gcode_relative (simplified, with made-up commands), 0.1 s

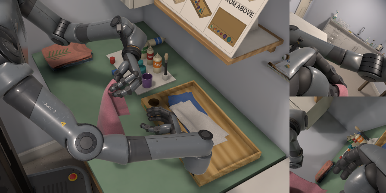R 467 -208 170, -81 58 -9, 58 82 0, 46, tips 17 16 123, 26 78 125, 6 78 124, -15 78 121. L 367 -180 310, -83 -47 -31, -49 87 1, 0, tips 12 -44 122, 24 -48 124, 6 -54 127, -13 -48 121. Camera 261 -930 991, 19 70 -69, 96 -27 -1

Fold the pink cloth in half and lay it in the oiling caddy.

T1 G91 G1 X-2.2 Y1.6 Z0.4 A0.0 B0.0 C0.2 S40.9
T1 M100 (thumb) 0.0 2.1 0.0
T1 M100 (index) 0.1 -1.1 0.0
T1 M100 (ring) 0.1 -1.4 0.0
